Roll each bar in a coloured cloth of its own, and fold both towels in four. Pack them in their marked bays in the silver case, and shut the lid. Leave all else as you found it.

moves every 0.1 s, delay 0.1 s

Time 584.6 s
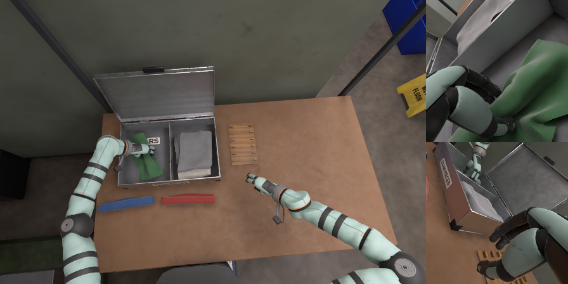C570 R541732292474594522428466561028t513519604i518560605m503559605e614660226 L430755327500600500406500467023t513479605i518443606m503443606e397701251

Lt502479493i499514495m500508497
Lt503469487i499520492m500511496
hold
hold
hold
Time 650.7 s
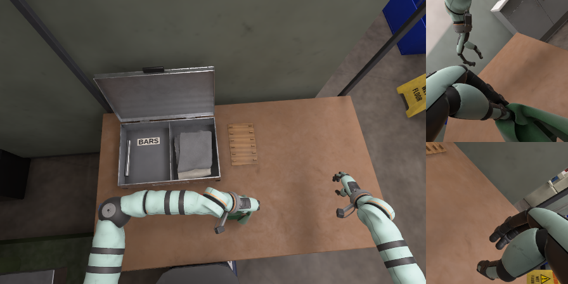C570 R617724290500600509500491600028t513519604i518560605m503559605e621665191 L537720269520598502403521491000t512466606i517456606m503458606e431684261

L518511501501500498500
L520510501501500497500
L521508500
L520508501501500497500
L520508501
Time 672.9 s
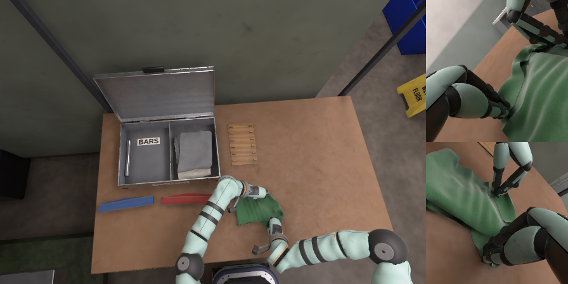C570 R559757255500600500522500598000t512531606i518541605m503540606e611666239 L553756284534594500406534500000t512463605i518457606m504460606e485712223

Ri499493497 Lm500498500
Rm500495498
Lt502486495i499507497m500505498
Rt502516495 Lt502483495
hold
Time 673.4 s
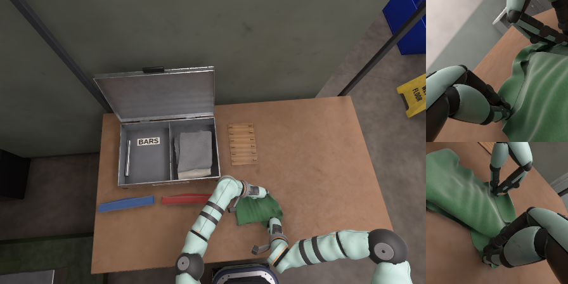C570 R559757255500600500522500598000t512532606i517539604m503539606e611666239 L553756284534594500406534500000t512465605i518460605m503460605e485712223

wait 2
Lt502496499i500499500m500499500
Lt502499499m500498500
hold
Lt502485495i499506498m501506498
Lt502483495
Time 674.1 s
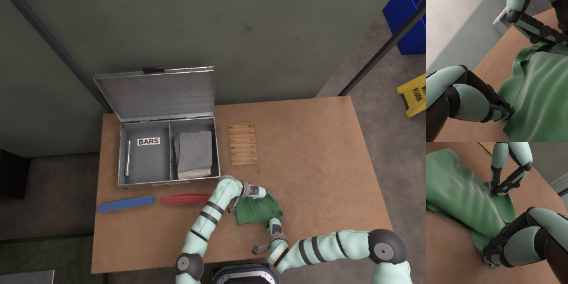C570 R559757255500600500522500598000t512532606i517538604m503539606e611666239 L553756284534594500406534500000t511465605i518459605m503459605e485712223

hold
R501500499 L500497499
R501499499 L500496499500499500500
R501496498500499500500 L500493499t501498499i501500500m500499499
R501492498500497500500 L500491499500499500500t501500499i501500500
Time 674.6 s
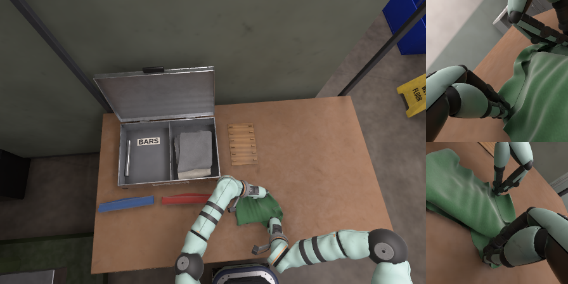C570 R560757255500600500522500598000t512532606i517538604m503539606e611666239 L553756284534594500406534499000t511463605i518458605m504460606e484712223

R501488498500497500500 L500488500501499500500i500501500
R501486497500497500500 L500486500501498500500t501499499i499500500
R501486497500496500500 L500486500500498500500t501498499i499501500
R500487498500497500500 L500487500500498500500t501496499i499502499
R500489498500497500500 L500489500
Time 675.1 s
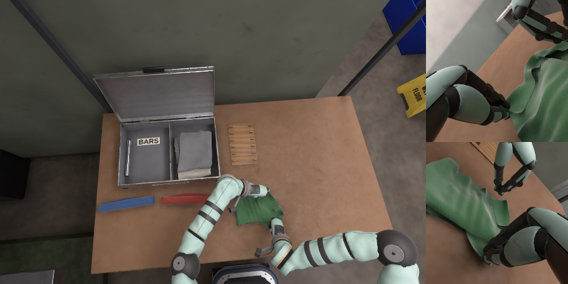C570 R560751254500600500516500599000t511532606i517539604m503539606e614662238 L553750285534594501406534497000t512465605i518457606m503458605e482710223

R501490498500497500500 L500490500t501495499i500503499m500501500
R501492498 L500492500500499499500
R501495498 L500495499t501496499i500503499
Lt501497499i500502499
hold
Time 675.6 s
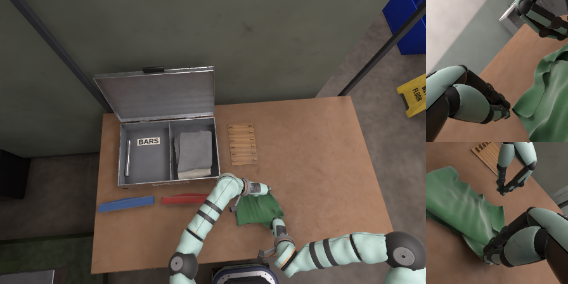C570 R560747254500600500512500599000t511533606i517539604m503539606e617659237 L553746286535594502406535495000t512464605i518457606m503458606e480708223

hold
Li499503499
R500499499 Lt501496499
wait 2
Lt501497498i500502499
Lt501497498
hold
Lt501495499i500503499m500501499
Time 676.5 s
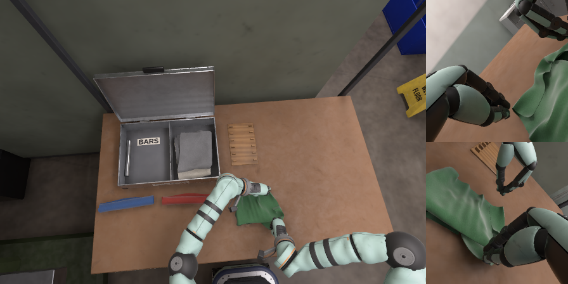C570 R560747254500600500512500599000t512533606i517540605m503539606e617659237 L553746286535594502406535495000t512464604i518457605m503458606e480708223

Lt501495499
Lm500501499
hold
hold
hold
hold
hold
hold
Lt501496498
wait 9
Lt500496499
hold
Li500502500
hold
hold
hold
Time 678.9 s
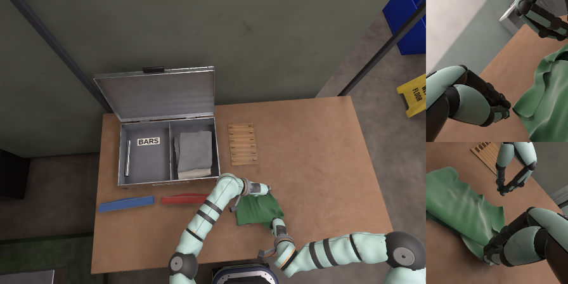C570 R560747254500600500512500599000t512533606i517540605m503539606e617659237 L553746286535594502406535495000t512464604i519457606m503459605e480708223

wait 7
L501498498500500501500t501498499i500501499m501500500
L502498498500499502500t500505500i500494501m500493501
L503499498500498503500t500516501i500484501m500483502
L504499497500498504500t500520500i500484500m500481500e502492503
L505499497499498505500i499483499e503491504
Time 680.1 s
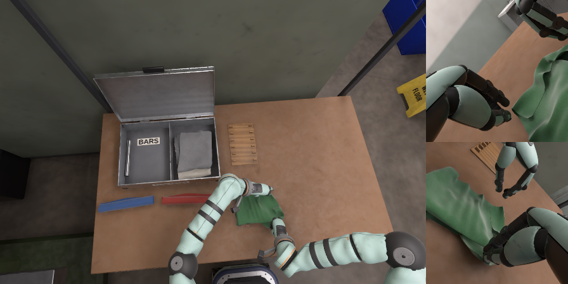C570 R560747254500600500512500599000t511533606i517540605m502540606e617659237 L554746286531595502405531493011t512472605i519449607m503449606e480707224

L506500497499497506500i499491499m500492499
L507500497499496507500
L506499496500497507500t501501500
L507499496500497506500
L507500497499497506500
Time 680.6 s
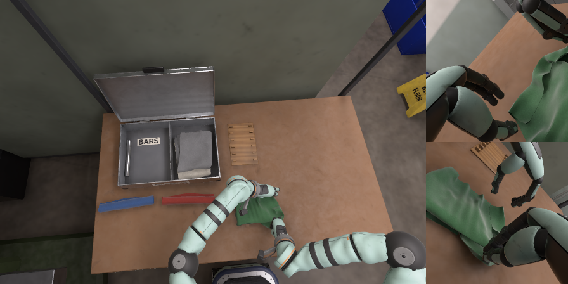C570 R560747254500600500512500599000t512533606i517540605m503540606e617659237 L557747285520598503403520487035t512484604i518437605m504437605e481703225

L506500497499497506500
L505499497500498505500
L503498497500499503500
L502499498500499502500
hold
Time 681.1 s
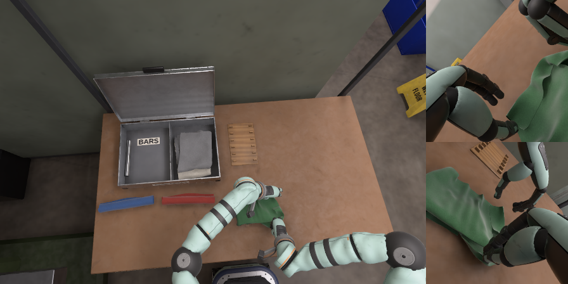C570 R560747254500600500512500599000t511533606i517540605m503539606e617659237 L560747284511599502402511483035t513484604i518437605m504437605e484699227

hold
L500498498
hold
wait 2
L500499499
L500501499
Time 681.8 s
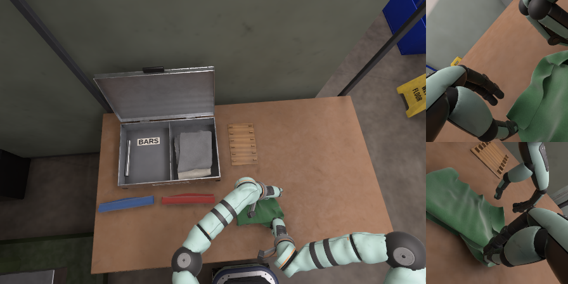C570 R560747254500600500512500599000t511533606i517539605m503539606e617659237 L560747284510599502402511482035t513484604i518437605m504437605e484699227

L500503498
L500505498
L501506499
L501507499
L501508499
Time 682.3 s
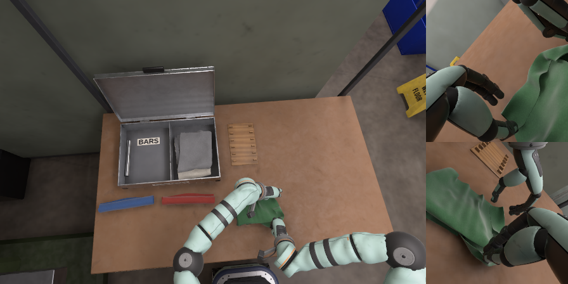C570 R560747254500600500512500599000t511533606i517540605m503539606e617659237 L560751284511599502402511482035t513484604i518437605m504437605e485701227

L501509499
L501508498
L500505498
L500503499
L500501499
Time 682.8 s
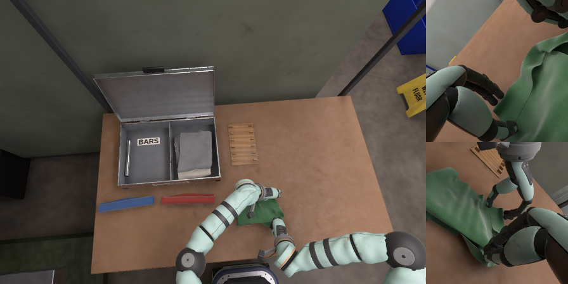C570 R560747254500600500512500599000t511534605i517540605m503539606e617659237 L561756284511599502402511482035t513484604i518437605m504437605e486704226

hold
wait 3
Lt500495500i500505500m500505500
hold
Li500505500m500505500
Lt500496500i500506500m500505500
